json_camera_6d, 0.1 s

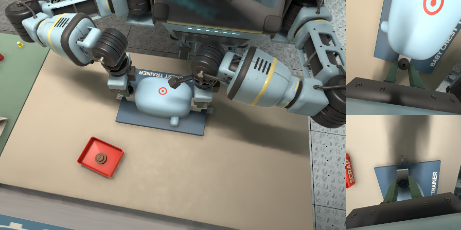R -153 -87 759, 1 39 92, 6 -92 39, 28. L 88 -50 741, 2 39 92, 6 -92 38, 28. Base. Camera 741, -2 -38 -92
{"right": {"position": [-0.153, -0.087, 0.759], "rotation": [-0.998, -0.052, 0.037, 0.062, -0.921, 0.385], "gripper": 0.028}, "left": {"position": [0.088, -0.050, 0.741], "rotation": [-0.998, -0.045, 0.044, 0.058, -0.921, 0.384], "gripper": 0.028}, "base": [0.000, 0.000, 0.000]}

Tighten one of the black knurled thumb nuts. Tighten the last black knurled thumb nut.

{"right": {"position": [-0.152, -0.090, 0.761], "rotation": [-0.854, -0.477, 0.209, 0.520, -0.791, 0.323], "gripper": 0.019}, "left": {"position": [0.088, -0.047, 0.740], "rotation": [-0.854, -0.473, 0.217, 0.520, -0.791, 0.322], "gripper": 0.019}, "base": [0.000, 0.000, 0.000]}
